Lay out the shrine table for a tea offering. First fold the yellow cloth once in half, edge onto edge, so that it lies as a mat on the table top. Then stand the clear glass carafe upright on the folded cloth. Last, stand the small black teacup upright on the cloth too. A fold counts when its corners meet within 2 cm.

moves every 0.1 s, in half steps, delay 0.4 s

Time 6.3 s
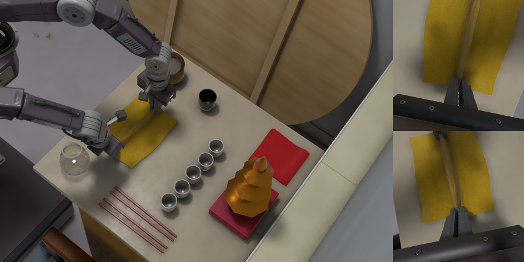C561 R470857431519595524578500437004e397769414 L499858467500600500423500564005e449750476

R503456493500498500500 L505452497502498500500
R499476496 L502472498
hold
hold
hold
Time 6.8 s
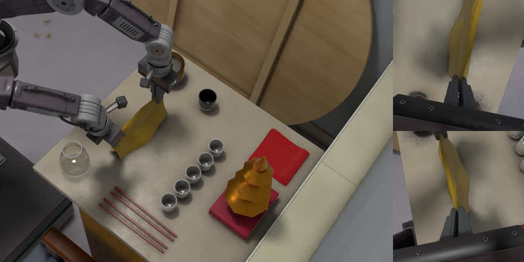C561 R472839430520595524578500437004e396760413 L500840466500600500422501563005e444741476

hold
hold
hold
hold
hold
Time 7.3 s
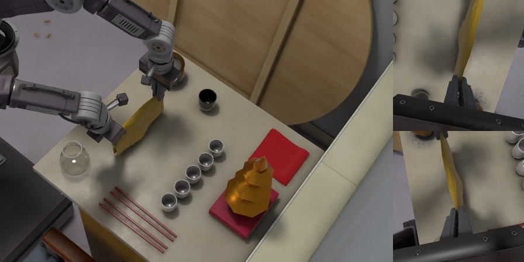C561 R472836430520595524578500438004e396759413 L501837466500600500422500562005e444740476

hold
R487510507 L489510508
R476526515 L479524516
R466538523 L468536525
R461544528 L463544530
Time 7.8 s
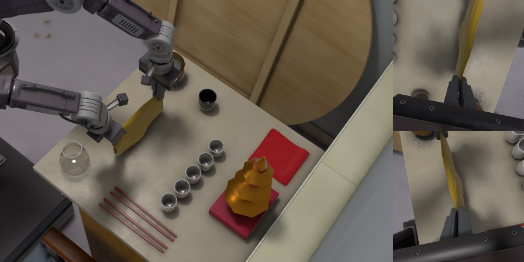C561 R472836430520595524578500438004e396759413 L501837466500600500422500562005e444740476

R457548531 L460548532
R457550531 L459548531
R457546529 L459544531
R459540529 L461538530
R462528524 L466526525
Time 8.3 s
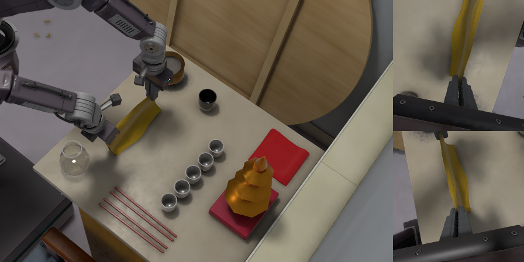C561 R466844435520595524578500438004e394754416 L495845471500600500422500562005e443739478

R467516521498500502526 L471514520500500500525
R476506515 L478504514
R482500512500500500500 L484498511
R482494512 L482496512
R478492514 L476492515
